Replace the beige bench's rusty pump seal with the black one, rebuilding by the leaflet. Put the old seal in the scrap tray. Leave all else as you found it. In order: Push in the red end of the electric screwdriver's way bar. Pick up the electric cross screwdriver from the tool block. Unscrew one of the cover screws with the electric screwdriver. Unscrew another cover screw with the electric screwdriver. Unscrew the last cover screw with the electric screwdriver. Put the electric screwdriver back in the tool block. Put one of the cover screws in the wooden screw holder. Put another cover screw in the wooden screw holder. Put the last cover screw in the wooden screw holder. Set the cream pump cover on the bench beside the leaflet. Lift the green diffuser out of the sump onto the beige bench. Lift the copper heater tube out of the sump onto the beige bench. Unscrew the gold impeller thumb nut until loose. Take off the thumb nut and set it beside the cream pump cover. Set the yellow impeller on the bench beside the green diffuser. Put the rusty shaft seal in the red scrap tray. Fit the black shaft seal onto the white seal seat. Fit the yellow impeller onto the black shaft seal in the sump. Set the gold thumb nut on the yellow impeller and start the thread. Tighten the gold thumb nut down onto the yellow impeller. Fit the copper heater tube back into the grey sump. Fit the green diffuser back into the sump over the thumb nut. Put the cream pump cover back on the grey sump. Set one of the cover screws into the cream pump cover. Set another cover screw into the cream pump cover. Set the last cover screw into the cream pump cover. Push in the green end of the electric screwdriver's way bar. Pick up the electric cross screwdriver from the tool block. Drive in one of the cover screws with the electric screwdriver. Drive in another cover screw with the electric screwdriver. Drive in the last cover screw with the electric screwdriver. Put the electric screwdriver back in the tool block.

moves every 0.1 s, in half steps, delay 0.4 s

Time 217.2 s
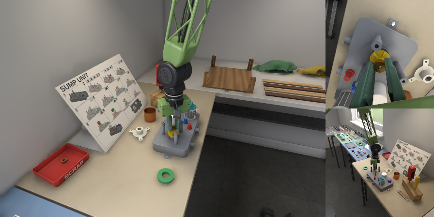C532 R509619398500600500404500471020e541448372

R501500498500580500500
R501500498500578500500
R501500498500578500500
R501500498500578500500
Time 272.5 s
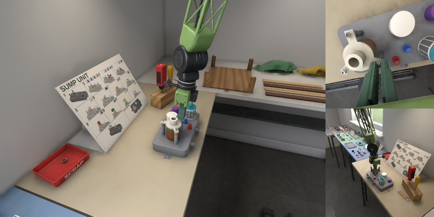C532 R517611405491600499533504594007e553440376

hold
R500500500500500500511
hold
hold
hold
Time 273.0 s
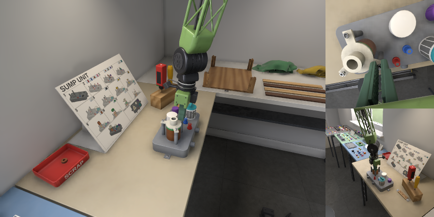C532 R517612405492600499533504594007e552441377

hold
hold
R500478500
R500452500
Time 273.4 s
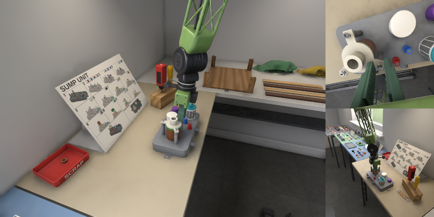C532 R517612405492600499533504594019e552441376

R500430500
R498422503500498500500
R494418511500494500500
R490420523501490498500
R480430545500482497500
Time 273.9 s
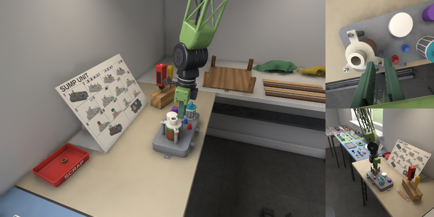C532 R517607405492600499533504594019e555437374

R471444564500474497540
R463462580501470496540
R458476587501466496540
R457484591501462496540
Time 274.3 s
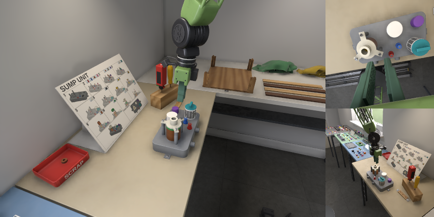C532 R516589408492600499529503596019e563427366

R457484591501464496540
R457484591500464497540
R457486591498464496531
R459486592498464496500
